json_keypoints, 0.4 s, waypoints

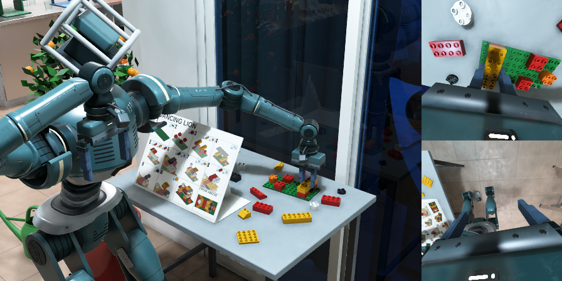R 279 -198 436, 0 0 -100, 1 -100 0, 110. L 425 627 45, 2 0 -100, -100 5 -2, 30. Base. Camera 1107 -982 988, -52 75 -41, 83 55 -3
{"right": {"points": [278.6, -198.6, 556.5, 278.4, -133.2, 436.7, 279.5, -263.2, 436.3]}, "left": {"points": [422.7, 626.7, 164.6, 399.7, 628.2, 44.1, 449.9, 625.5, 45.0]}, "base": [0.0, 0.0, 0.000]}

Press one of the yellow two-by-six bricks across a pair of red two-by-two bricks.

{"right": {"points": [279.2, -197.9, 555.7, 279.2, -132.8, 435.7, 279.2, -262.8, 435.7]}, "left": {"points": [424.5, 626.6, 164.6, 391.3, 628.8, 44.5, 458.5, 625.0, 44.7]}, "base": [-0.3, 0.3, -0.001]}
